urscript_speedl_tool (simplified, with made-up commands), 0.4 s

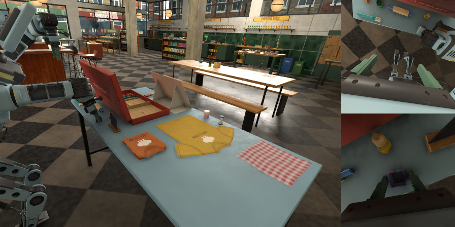R -483 567 1122, 31 93 17, 47 0 -88, 56. L -708 165 1163, 0 100 0, 64 0 -77, 110. Base. Camera 588, 2 41 91, 100 -4 0

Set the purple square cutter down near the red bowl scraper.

right: speedl(in_tool([0.000, 0.000, 0.001, 0.00, 0.00, 0.00]), a=5)
right: rq_move(198)
left: speedl(in_tool([0.000, 0.000, 0.000, 0.00, 0.00, 0.00]), a=5)
left: rq_move(0)
set_base([0.000, 0.000, 0.000])
